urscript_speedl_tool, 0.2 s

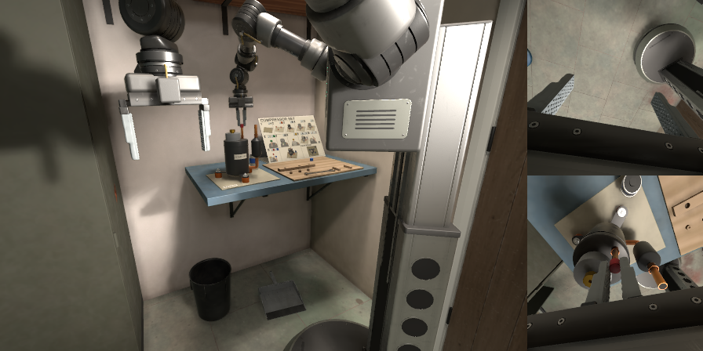R -107 92 1196, 0 100 0, 98 0 18, 15. L -165 73 434, 0 100 0, 86 0 51, 110. Base. Camera 356, -1 28 96, 100 3 0

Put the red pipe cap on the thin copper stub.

speedl(in_tool([0.001, -0.001, 0.022, 0.00, 0.00, 0.00]), a=5) # right
rq_move(233) # right
speedl(in_tool([0.000, 0.000, 0.000, 0.00, 0.00, 0.00]), a=5) # left
rq_move(0) # left
set_base([0.000, 0.000, 0.00])
